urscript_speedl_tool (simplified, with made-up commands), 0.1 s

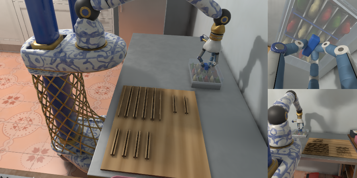R 394 545 952, -5 100 -1, 99 5 -12, 12, tips 0 -18 145, 6 10 142, -6 10 142. Base. Camera 629, 1 60 80, 100 -2 0

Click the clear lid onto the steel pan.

speedl(in_tool([0.000, -0.008, 0.018, 0.00, 0.00, 0.00]), a=5)
rq_move(255)
set_thumb([0.000, -0.101, 0.049])
set_index([0.054, 0.059, 0.046])
set_middle([-0.061, 0.060, 0.054])
set_base([0.000, 0.000, 0.00])
